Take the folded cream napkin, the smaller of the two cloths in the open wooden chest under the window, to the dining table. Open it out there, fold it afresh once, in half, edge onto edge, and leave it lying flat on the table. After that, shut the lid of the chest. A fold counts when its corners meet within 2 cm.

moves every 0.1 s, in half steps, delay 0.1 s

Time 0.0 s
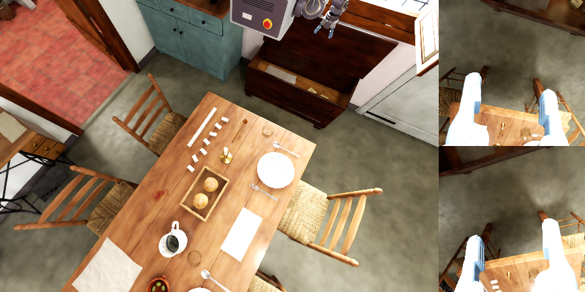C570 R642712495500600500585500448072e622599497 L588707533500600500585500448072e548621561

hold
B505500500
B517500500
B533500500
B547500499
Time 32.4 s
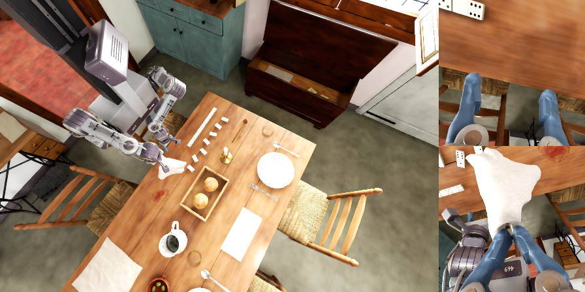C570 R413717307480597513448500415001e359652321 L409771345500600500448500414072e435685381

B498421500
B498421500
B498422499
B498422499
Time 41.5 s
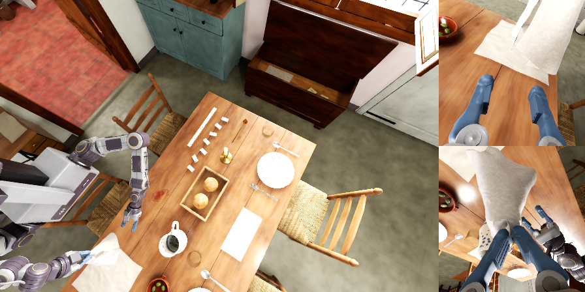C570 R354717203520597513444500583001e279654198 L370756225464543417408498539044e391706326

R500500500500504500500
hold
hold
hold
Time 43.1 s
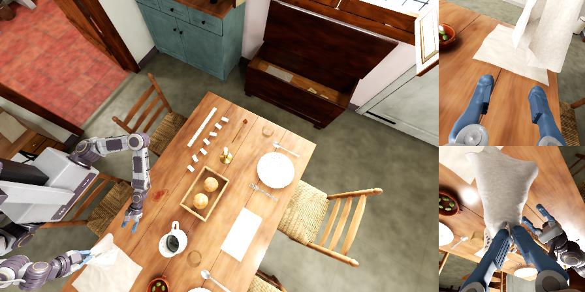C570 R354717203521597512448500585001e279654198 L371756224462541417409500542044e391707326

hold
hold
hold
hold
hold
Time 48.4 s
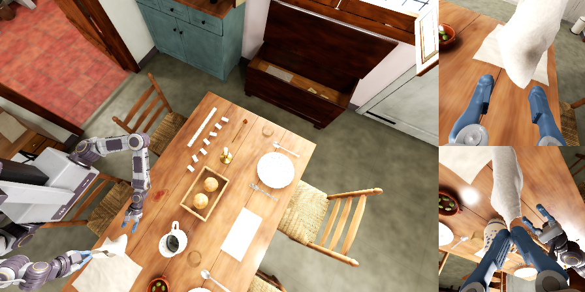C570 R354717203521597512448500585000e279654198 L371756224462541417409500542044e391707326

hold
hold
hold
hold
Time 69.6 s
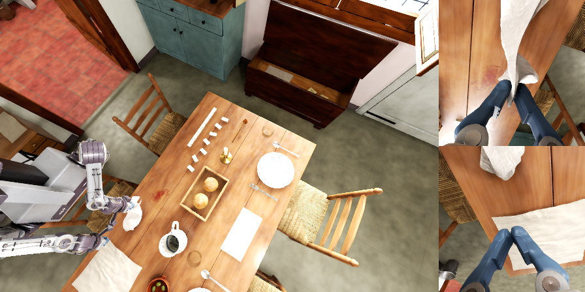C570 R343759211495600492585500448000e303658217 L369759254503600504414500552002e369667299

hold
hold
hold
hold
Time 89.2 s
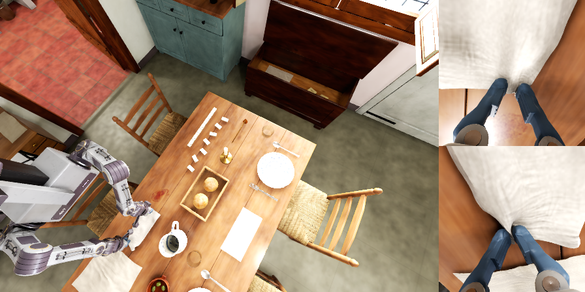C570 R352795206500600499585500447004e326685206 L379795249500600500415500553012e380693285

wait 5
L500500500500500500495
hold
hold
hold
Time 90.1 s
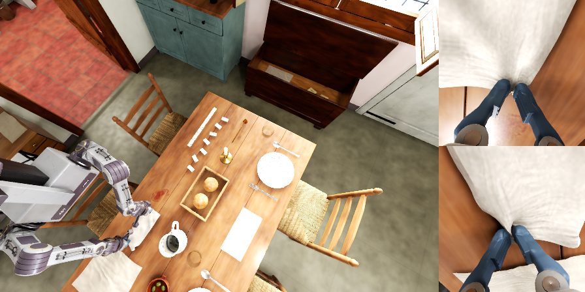C570 R352795206500600499585500447004e325685206 L379795249500600500415500553005e380693285

hold
hold
hold
hold
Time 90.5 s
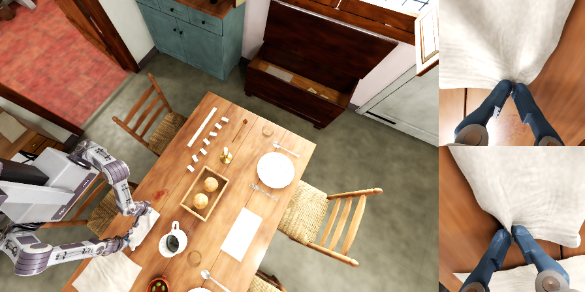C570 R352795206500600499585500447004e325685206 L379795249500600500415500553002e380692285

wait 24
R500496500 L502494501
R503488499 L502486501
R503472499499500502500 L504470500503498499500
R504456498 L504456500
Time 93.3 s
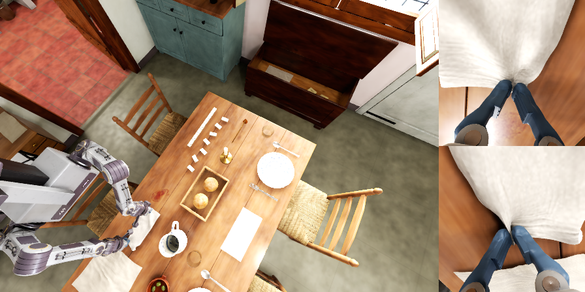C570 R352794206500600499585500447002e325684206 L379794249500600500415500553002e380692285

R503444495496498502500 L505444499504498498500
R503442495 L505442499504498498500
R503450495 L505452499
R502464497 L503464499
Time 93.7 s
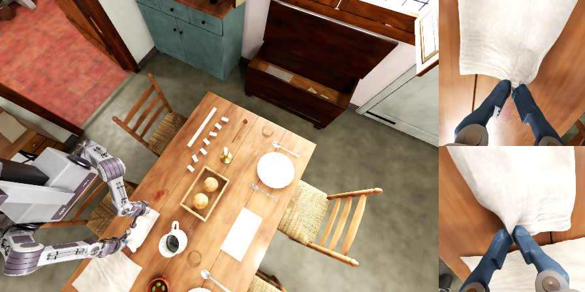C570 R353786205499600498585500447002e322679207 L380786249502600502415500552002e378686287

R501478498499500502500 L501478498
hold
hold
hold
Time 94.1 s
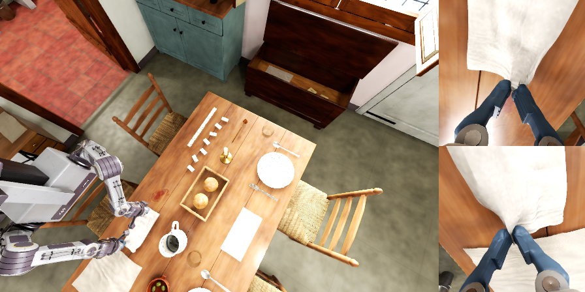C570 R353783205498600497585500447002e320675208 L381782249502600502415500552002e377683288

hold
R504490498 L503492499503500499500
R505478496 L506478497
R509456492497498501500 L511456493
R513436489496498502500 L515434490504500498500
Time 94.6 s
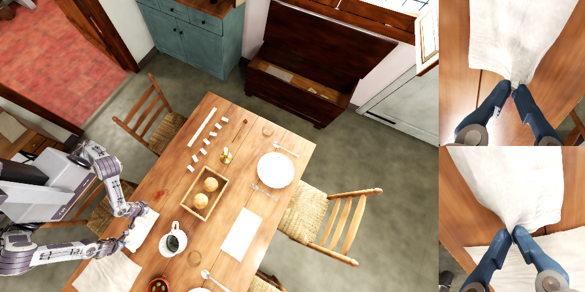C570 R353781204498600497585500447002e320675208 L381781249502600503415500552002e376682288

R521412484 L521412487
R525396480496500502500 L525398484505500499500e471452514
R530388476496500502500 L531388478
R536384472 L536386477504500498500
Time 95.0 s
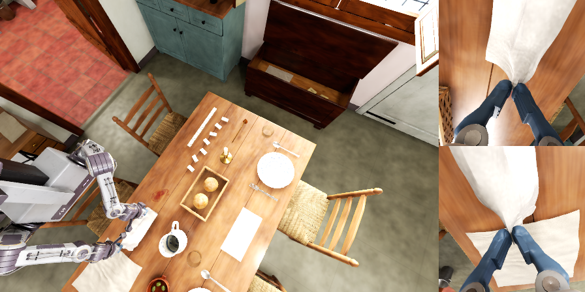C570 R356768202497600495585500448002e315669210 L384767247503600505415500552002e373676290

R539386472 L540386474
R543388469 L544388472
R548396465 L548396468
R553408464 L552408465
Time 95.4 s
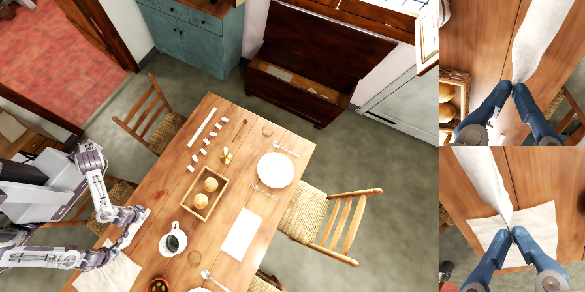C570 R362752198497600494585500448002e310663212 L389752243504600506415500552002e367669290

R556428463 L555428465
R555446465 L552446465
R545466470 L544466472
R534480478 L534480478
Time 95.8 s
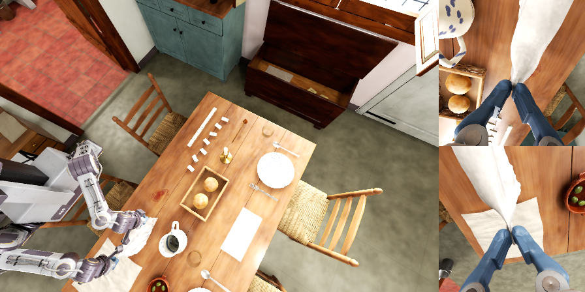C570 R371738192496600494585500448002e311664212 L399739238504600507415500552002e362669285

R521492487 L520490486
R510498494
hold
hold
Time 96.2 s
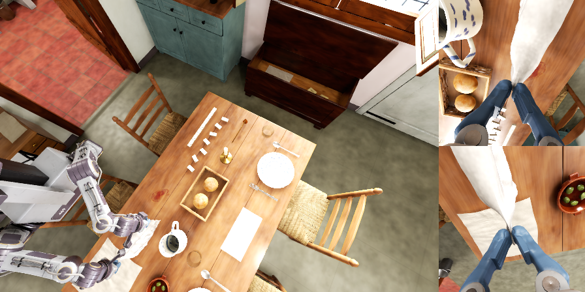C570 R374737190496600494585500448002e314667211 L402737235504600506415500552002e361671281

hold
hold
hold
hold
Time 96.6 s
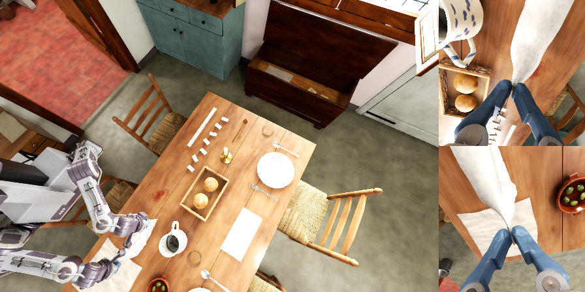C570 R374737190497600494585500448002e314667211 L402737235504600506415500552002e361671281

hold
hold
hold
hold
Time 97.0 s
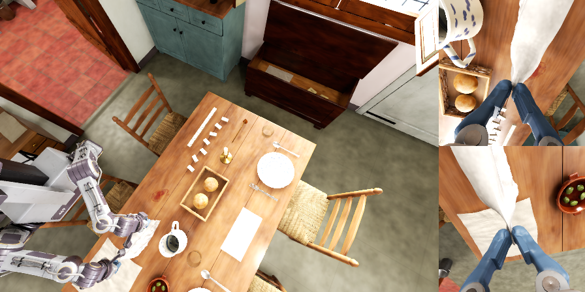C570 R374737190497600494585500448002e314667211 L402737235504600506415500552002e361671281

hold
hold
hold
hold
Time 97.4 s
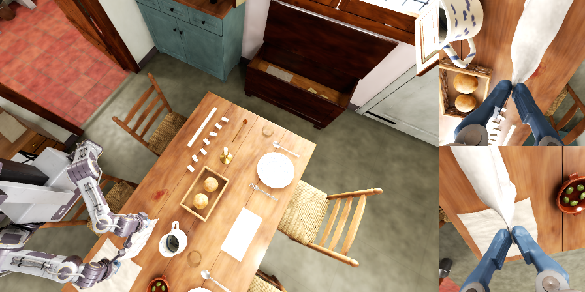C570 R374737190497600494585500448002e314667211 L402737235504600506415500552002e361671281

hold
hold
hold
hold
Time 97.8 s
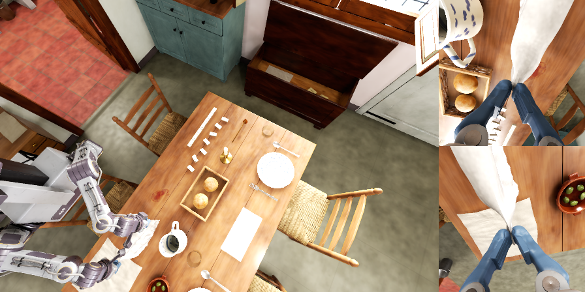C570 R374737190497600494585500448002e314667211 L402737235504600506415500552002e361671281

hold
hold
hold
R497510501 L499508502
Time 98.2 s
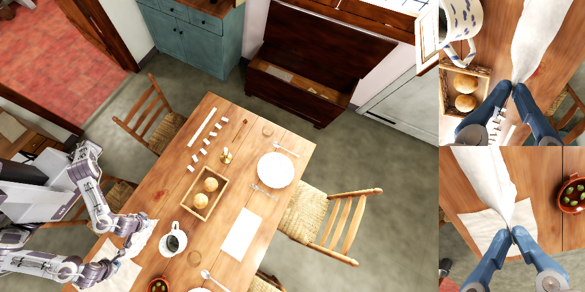C570 R374737190497600494585500448002e314667211 L402737235504600506415500552002e361671281

R494524503 L495518504
R485546510 L485536510
R474566517 L474552517
R459578527 L459566527
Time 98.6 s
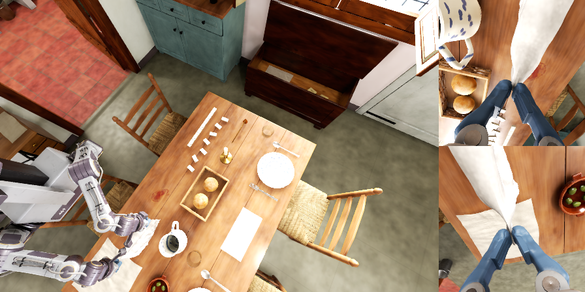C570 R373741191497600494585500448002e314667211 L401740236504600507415500552002e362671281

R446584534 L446574534
R436584539 L436580539e536504541
R431584544e490492497 L430582543
R429582544 L429584544
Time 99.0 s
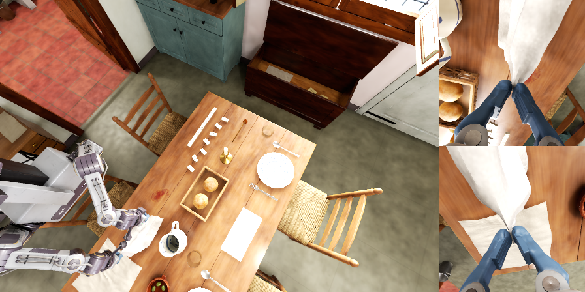C570 R365754196497600494585500448002e313666211 L393752241504600506415500552002e366671287

R429580544 L429586544
R429580544 L429586544
R429578544 L429586544
R429578544 L429586544
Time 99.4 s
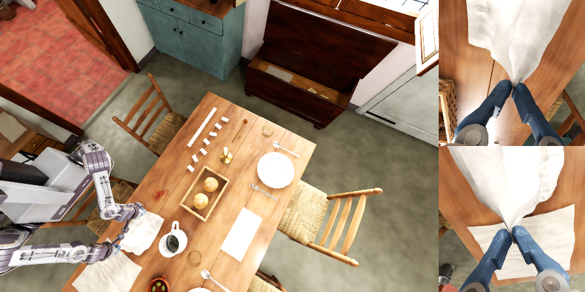C570 R354767202497600494585500448002e313666211 L382765248505600507415500552002e371673291

R429578544 L429586544
R430578543e526528499 L430584545
R432578542e530536485 L432582542
R439572539e531542483 L438578540
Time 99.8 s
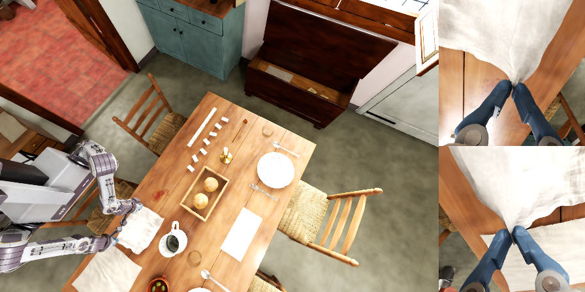C570 R343779209497600494585500448002e316669212 L371779254504600506415500552002e374678290

R443568534e532546477 L443572534
R454560529e529546477 L454562529
R460552526500500500525e527544481 L461552524499500502525
R472538516 L471538518
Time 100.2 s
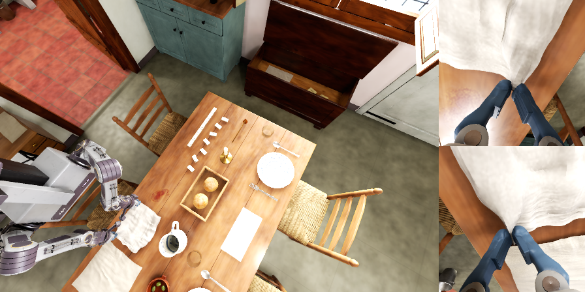C570 R335789214497600494585500448002e321676209 L363789259504600506415500552002e376685285

R481524512500500500532 L481524512500500500532
hold
R495504504 L495504504
R497498501 L497498501
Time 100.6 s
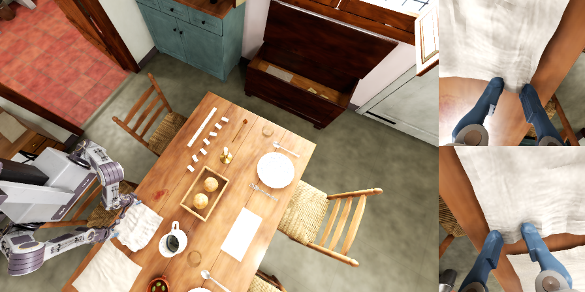C570 R332794216497600494585500448028e323680207 L359794262504600506415500552025e377688283

R497492501500500500505 L496494502500500500508
R495480501 L497480505
R491464499500500500507 L498464508500500500507
R492440493 L504440509
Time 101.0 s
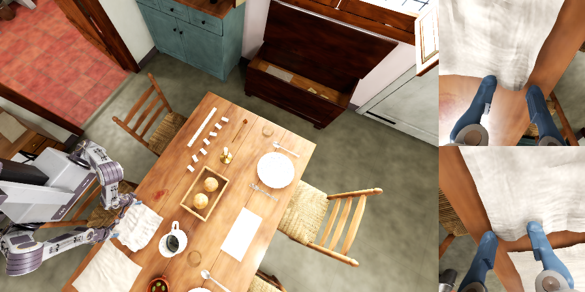C570 R331792216497600494585500448039e323679207 L359792262504600506415500552039e376688283

R498420483 L516420509
R514406464499500502500 L538406501502500501500e492432567
R530398448 L560398495e492434578
R545396434 L580394488
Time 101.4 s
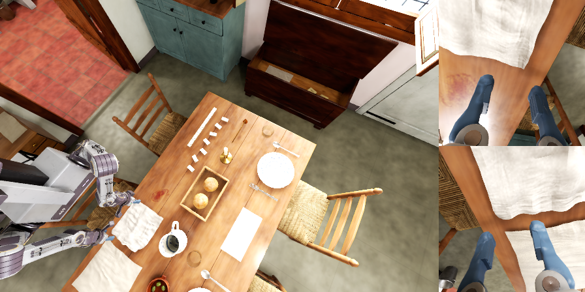C570 R331780213497600494585500448044e315670207 L362780263504600506415500552044e375679290

R553394424499500502500 L590394484
R556396422 L592396484
R554402425 L590402484
R545418438497500501500 L575418485501500498500
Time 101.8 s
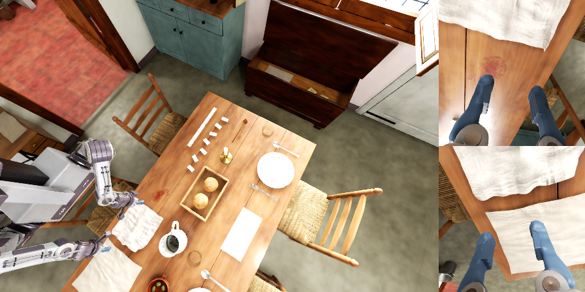C570 R339764202496600493586500448044e304661204 L375764261504600507415500552044e373670301

R534438453 L557440489
L533464494
R511482485
L507492500
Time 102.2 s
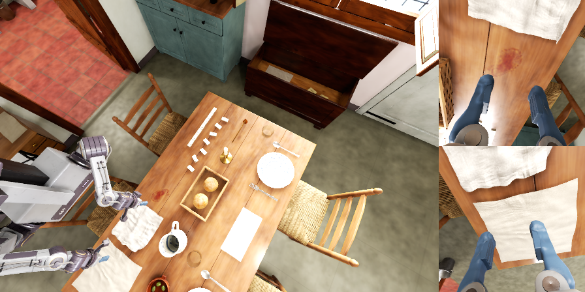C570 R344755195496600493586500448044e300658205 L383755260504600507415500552044e370666304

hold
hold
hold
R497514510 L490516497499500502500
R494532519503500499500 L478532494
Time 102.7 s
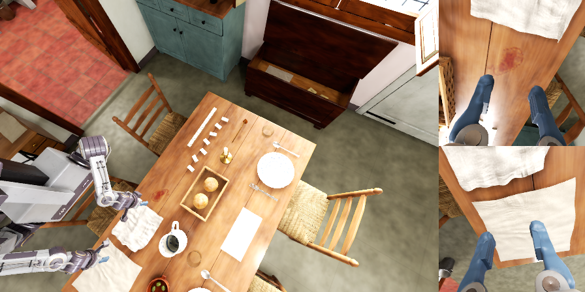C570 R345754195496600492586500448044e300658205 L384754260504600507415500552044e370666304

R488562537505500499500 L458562490496500502500
R484584553506502497497 L442584485494500503497
R479602564506502497500 L428604482493500505500e534554453
R480610571507500495496 L421610480493500505496e533564443
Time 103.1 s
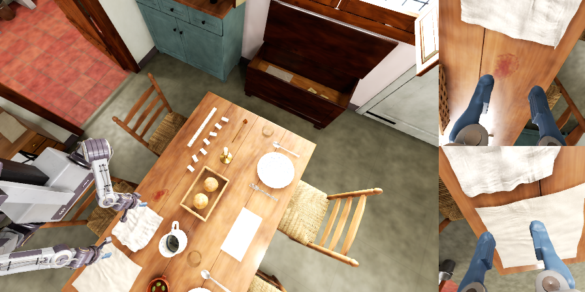C570 R343762199496600494585500448044e303661204 L379762258503600506415500552044e372669301

R477612572507500495500 L421612480493500505500
R479610569507500495500 L425610482493500505500
R480598555507500495500 L437600485493500505500
R483586541 L454586492
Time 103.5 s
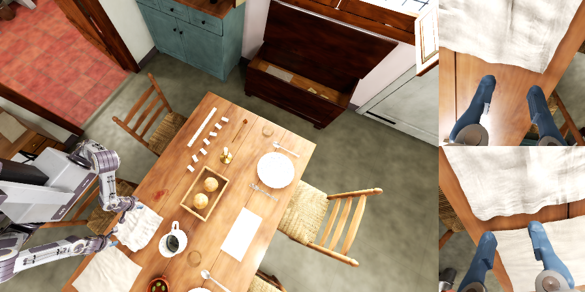C570 R340779210498600497585500448040e314669203 L368779255501600503415499552040e376679291

R488572525 L471572497
R489562515 L483562502
R491548508 L488550505
R489536507 L489536507
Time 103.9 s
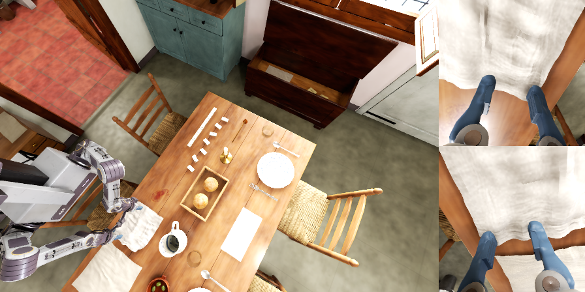C570 R338791215500600500585500448040e322679204 L362791254500600501415499552040e378688284

R481522510 L484522512
R472512512 L479510516
R462508518 L471508523
R453508522 L465508529
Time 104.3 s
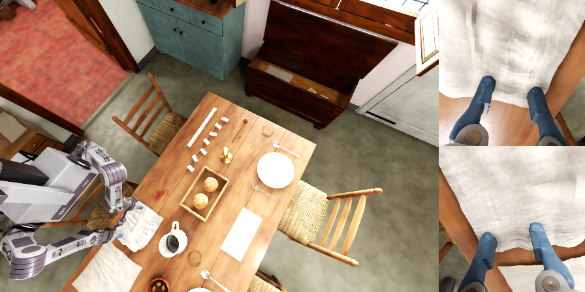C570 R336795216500600500585500448040e324682204 L360795255500600500415500552040e378691283

R452506523 L464506530
R457500519e498500499 L470502529
R470484513 L478484522
R482462503 L492462514
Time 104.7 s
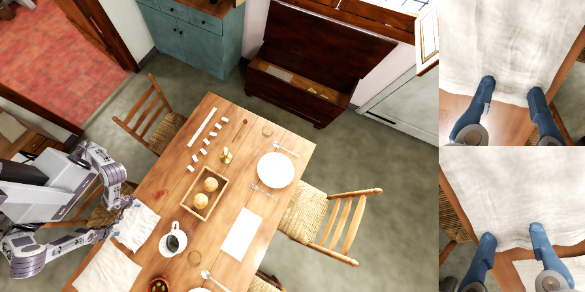C570 R330795219500600500585500448040e324682205 L356795258500600500415500552040e378691283

R500432484499500502500 L513432505503500499500e498446540
R516408468496500502503 L536408502504500498503
R526392450495500504503 L553394500506500497503
R532384440493500505500 L564384500507500495500
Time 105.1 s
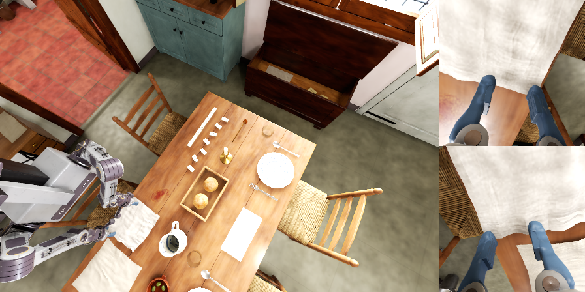C570 R329787218500600499585500448040e318674204 L356787260500600501415500552041e377684287

R537380431492500507500 L573380501509500496500
R538382430492500507500 L574382499509500496500
R532398440493500505500 L564398502507500495500
R524422454 L548422500506500497500
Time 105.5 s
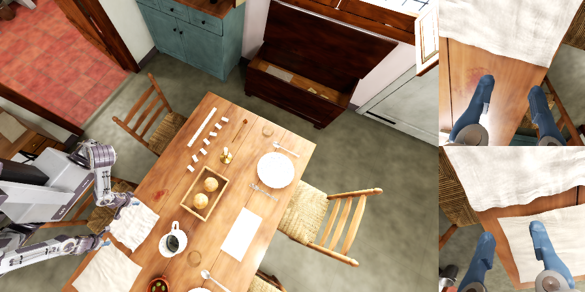C570 R334770208497600495585500448043e305662203 L366770260502600505415500552043e374672298

R514452471496500502500 L530452501
hold
R504490493 L507490500
hold
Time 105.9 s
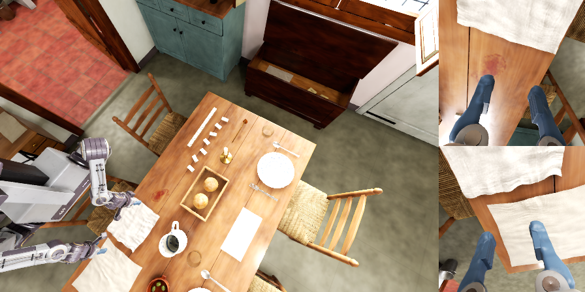C570 R337760203495600493585500448043e298658204 L372760261504600507415499552043e370667303

hold
hold
R503518502 L499518495
R509540508503500499500 L496540486497500501500
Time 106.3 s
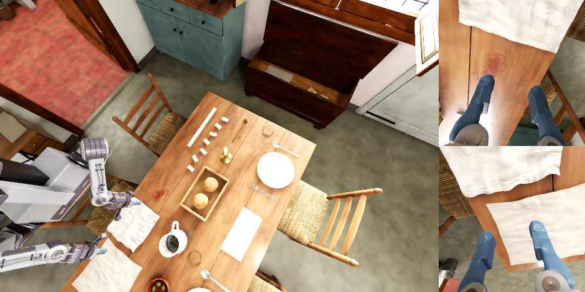C570 R337759202495600493585500448043e298658204 L373759260504600508415499552043e370667303

R518576513506500497500 L494574474494502503500
R524602518508502493497 L493602464491502504497e539568444
R528620520509502492500 L492618458488502505500
R525622521509502492500 L491622460488500505500
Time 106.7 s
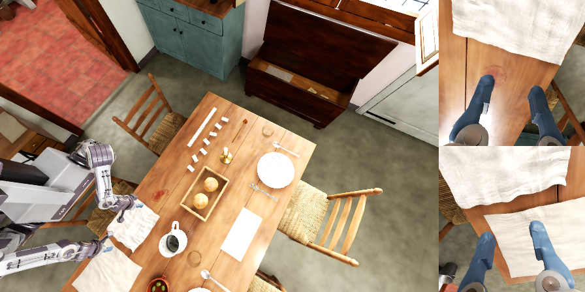C570 R340771204497600496585501447043e306663203 L372771257502600505415499553043e373672297

R520610518 L490610469
R512592511505500496500 L493592480
R506576506 L496576491
R502564504 L499564497
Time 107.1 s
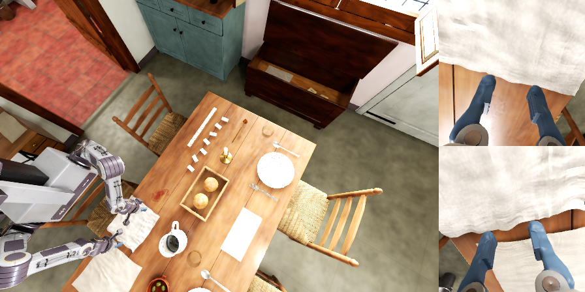C570 R343787207499600499585500447040e318676200 L371787252500600501415500553040e378685288

R500550500 L500550500
R498538499 L501538503
R499522497
R499512497 L502512501
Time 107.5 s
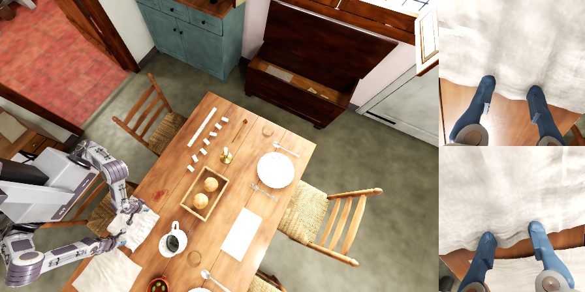C570 R343795207500600500585500447040e322683199 L371795252500600501415500553040e379691285

hold
R498506499500500500490 L502506501500500500490
R498506499500500500490 L502506501500500500490
R498506499500500500490 L502506501500500500490
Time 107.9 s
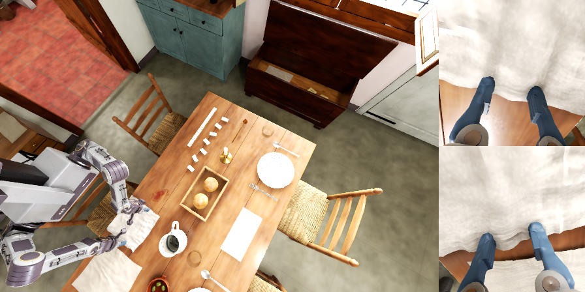C570 R343795207500600500585500447040e322683199 L371795252500600500415500553040e380692285

L499506502500500500490
R498506499500500500490 L498504503500500500490
R497506501500500500490 L498504503500500500490
R497506501500500500490 L499504502500500500490
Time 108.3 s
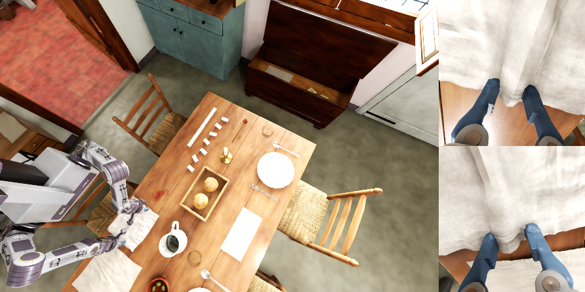C570 R343795206500600500585500447030e322683198 L371795252500600500415500553022e380692285

R497506501500500500490 L499504502500500500490
R497504501500500500490 L499504502500500500492
R497504501500500500491 L499502502500500500494
R500504500500500500493 L499502502
